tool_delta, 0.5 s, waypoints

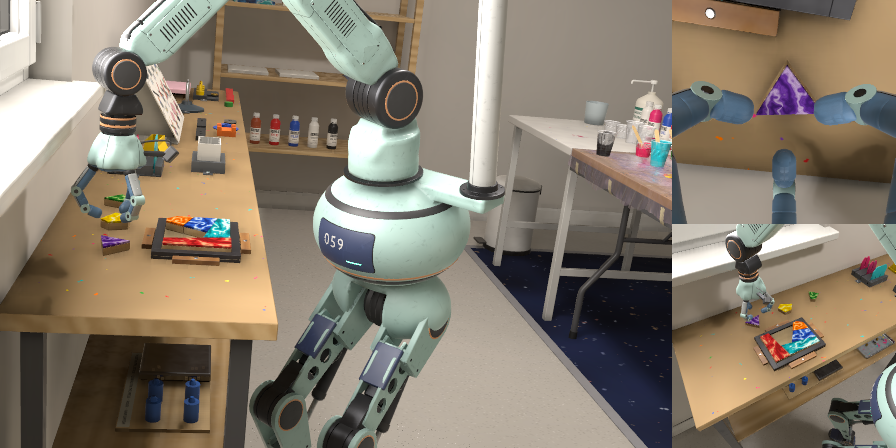R -339 440 1429, 0 100 0, -24 0 -97, 44, tips 0 -31 133, 26 15 133, -26 15 132. Base. Camera 499, 3 28 96, 100 -10 0

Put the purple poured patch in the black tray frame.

R498505513500500495498t500502500i499499500m501499500
